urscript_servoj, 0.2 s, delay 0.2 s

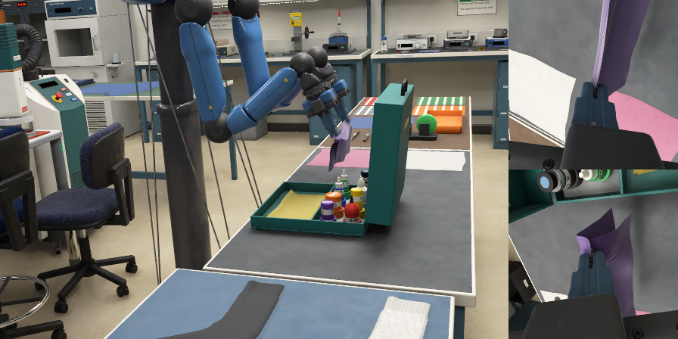R joints -13 1 129 -5 -107 100, 467 -148 193, 41 0 -91, -91 0 -41, 2. L joints -29 6 123 -12 -107 -67, 467 47 194, 42 0 -91, -91 1 -42, 2. Torso joints 737. Base. Camera 817 -1852 586, -33 90 -28, 94 32 -6
servoj([-0.2268, 0.0159, 2.2561, -0.0944, -1.8631, 1.7509]) # right
rq_move(249) # right
servoj([-0.5067, 0.1002, 2.1528, -0.2114, -1.8697, -1.1710]) # left
rq_move(249) # left
set_torso([0.737])
set_base([0.000, 0.000, 0.0000])

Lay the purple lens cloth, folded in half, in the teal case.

servoj([-0.2223, 0.0201, 2.2481, -0.0929, -1.8609, 1.7482]) # right
rq_move(255) # right
servoj([-0.5056, 0.1054, 2.1436, -0.2110, -1.8682, -1.1712]) # left
rq_move(255) # left
set_base([-0.025, -0.012, 0.0004])
